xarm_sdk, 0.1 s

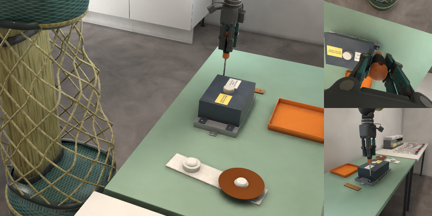R 733 93 1031, -1 2 -100, 4 100 2, 31. Camera 1089 -1362 1701, -32 78 -54, 92 40 3
arm.set_servo_cartesian([732.6, 93.0, 1031.3, 178.9, -0.4, 177.7])
arm.set_gripper_position(233)

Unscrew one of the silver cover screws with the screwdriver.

arm.set_servo_cartesian([737.7, 93.9, 1032.9, 179.7, 0.3, 180.1])
arm.set_gripper_position(161)
